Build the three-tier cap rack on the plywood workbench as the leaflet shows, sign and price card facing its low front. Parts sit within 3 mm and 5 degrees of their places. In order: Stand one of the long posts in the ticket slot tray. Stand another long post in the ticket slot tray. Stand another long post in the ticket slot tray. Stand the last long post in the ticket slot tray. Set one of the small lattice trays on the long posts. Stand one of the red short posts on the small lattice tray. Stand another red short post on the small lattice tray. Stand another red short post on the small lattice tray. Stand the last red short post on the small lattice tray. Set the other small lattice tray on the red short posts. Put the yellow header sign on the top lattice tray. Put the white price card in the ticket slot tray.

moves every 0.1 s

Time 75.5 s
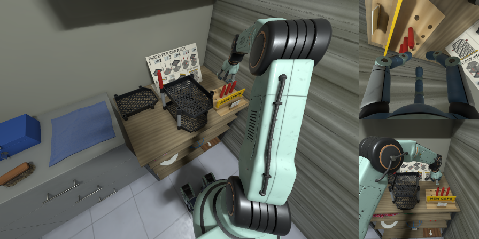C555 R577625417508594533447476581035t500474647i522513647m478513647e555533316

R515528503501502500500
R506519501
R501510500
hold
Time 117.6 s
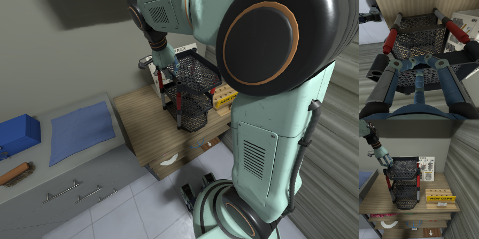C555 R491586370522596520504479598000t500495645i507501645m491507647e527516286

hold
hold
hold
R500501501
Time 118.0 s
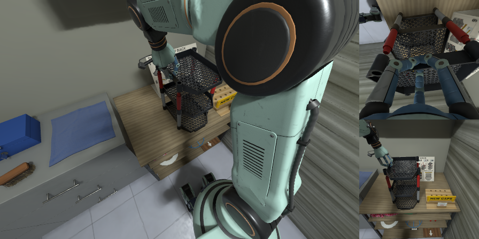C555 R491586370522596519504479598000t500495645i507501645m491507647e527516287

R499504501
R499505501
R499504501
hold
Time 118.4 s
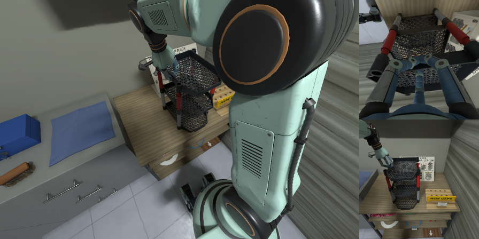C555 R491588371522596519504479598000t500495645i507501645m491507647e527517287

hold
hold
hold
hold
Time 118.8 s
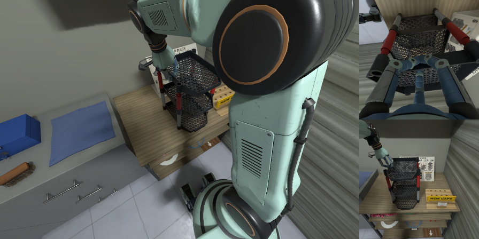C555 R491588371522596519504479598000t500495645i507501645m491507647e527517288

hold
hold
R499501500501501499500
R499503500501502500500
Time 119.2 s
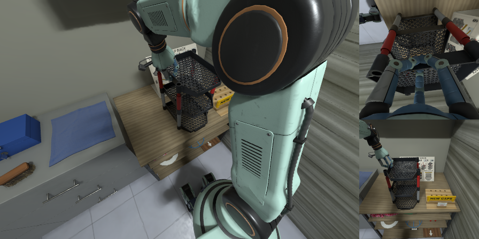C555 R491589371522595520505479598000t500495645i507501645m491507647e527517288

R500503500
R500503500
R500504500
R500505500
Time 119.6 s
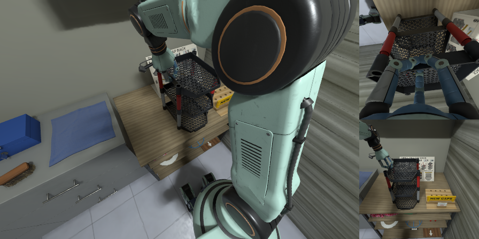C555 R491590371522596520506479597000t500495645i507501645m491507647e527517288

R500505500
R500506499
R500506499
R500505500
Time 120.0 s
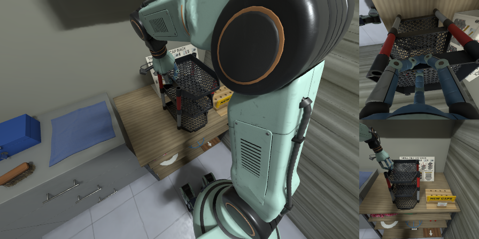C555 R491593371522596520506479597000t500495645i507501645m491507647e526517288

R500503500
hold
hold
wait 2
R500500500500500500500t500515491i481490486m520487486
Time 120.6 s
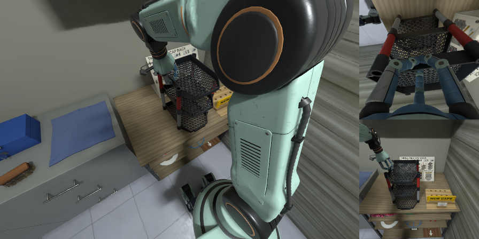C555 R491594371522596520506479597000t500495645i507501645m491507647e526517288

Rt500501500i499500500m501500500
Rt500498500i502501500m498501500
Rt500496500i503502500m497502500
R500501500t500490500i508505500m492504499
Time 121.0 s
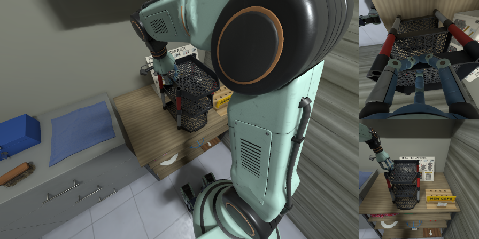C555 R491594371521596519506479598004t500493646i509503646m489508648e526517288

Rt500487500i510506500m489505498
Ri508506500m493502499
Rt500494501i505504501m497500500
hold
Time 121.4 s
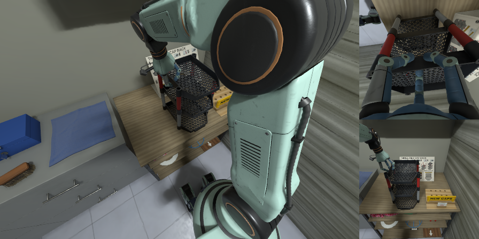C555 R491594371522596520506479597026t500480646i518509646m480512646e526517288

Rm501499500
hold
hold
R500493500t500496500i504503500m497502500
R500484500
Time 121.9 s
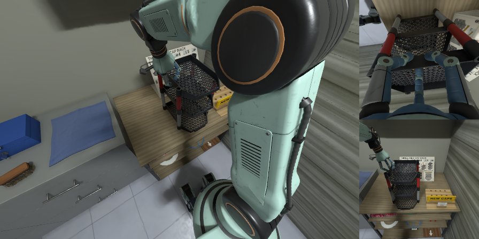C555 R491593371522596520506479597029t500477647i520511647m480511646e526517288

R501474500500499500500i503502500
R504468501500498500500
R517466505500493500500
R531470508500488499500
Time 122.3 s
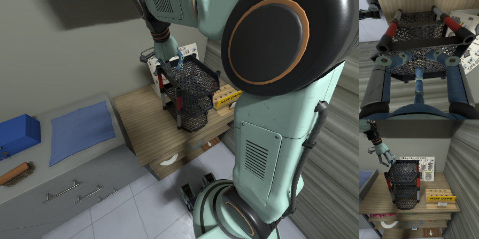C555 R496579372520596521499479598035t500474647i523513647m478513646e529515286

R544481511500484499500
R551492512500482499500
R551497514500482499500
R547497514500484498500
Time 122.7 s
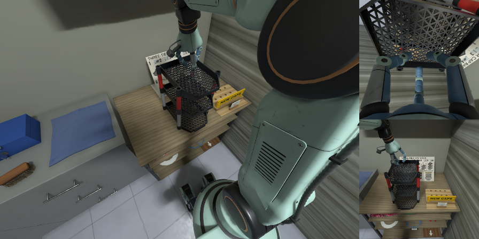C555 R516575378515596525474479594035t500474647i523513647m478513646e537512280

R535495511499489498500
R521494507500494499500
R509497503
hold
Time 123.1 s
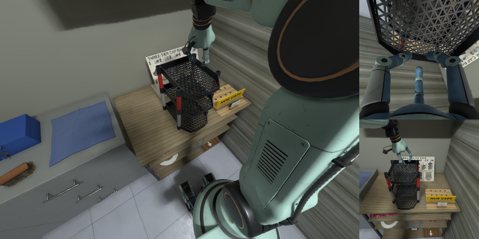C555 R525573380514596526466480592035t500474647i523513647m478513646e539511279

R500500500
hold
hold
B501504500
B504511500
